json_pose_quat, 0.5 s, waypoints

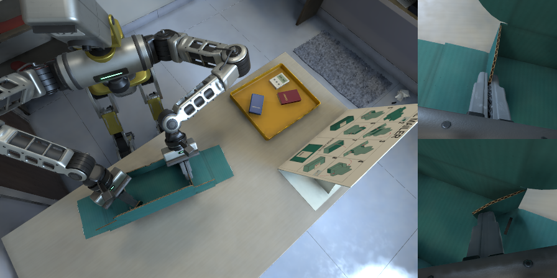R 541 -67 56, 52 35 -78, 57 -82 1, 0. L 521 130 44, 68 1 -73, 2 -100 0, 2. Base. Camera 715 84 854, -33 19 -92, 38 92 5
{"right": {"position": [0.541, -0.067, 0.056], "rotation": [0.094, -0.900, -0.283, -0.318], "gripper": 0.000}, "left": {"position": [0.521, 0.130, 0.044], "rotation": [0.003, -0.930, -0.011, -0.366], "gripper": 0.002}, "base": [0.000, 0.000, 0.000]}

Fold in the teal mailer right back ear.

{"right": {"position": [0.566, -0.042, 0.055], "rotation": [0.053, -0.914, -0.131, -0.380]}, "left": {"position": [0.520, 0.129, 0.044], "rotation": [0.004, -0.930, -0.011, -0.366], "gripper": 0.000}}
